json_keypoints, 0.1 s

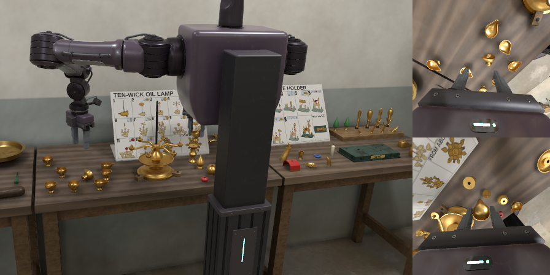R 420 -39 937, 0 0 -100, -64 -77 0, 39. L 430 414 922, 0 0 -100, -86 -51 0, 57. Base. Camera -1132 511 1536, 87 -34 -35, -34 -94 6
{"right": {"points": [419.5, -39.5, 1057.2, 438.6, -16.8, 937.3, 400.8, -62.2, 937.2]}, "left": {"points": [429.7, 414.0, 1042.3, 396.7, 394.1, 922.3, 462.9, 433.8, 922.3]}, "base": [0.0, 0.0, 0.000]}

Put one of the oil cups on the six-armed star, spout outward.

{"right": {"points": [423.9, -8.5, 1065.5, 445.8, 4.9, 945.6, 402.0, -20.1, 945.4]}, "left": {"points": [429.3, 413.9, 1042.4, 396.1, 393.9, 922.5, 462.3, 433.6, 922.4]}, "base": [0.0, 0.1, 0.000]}
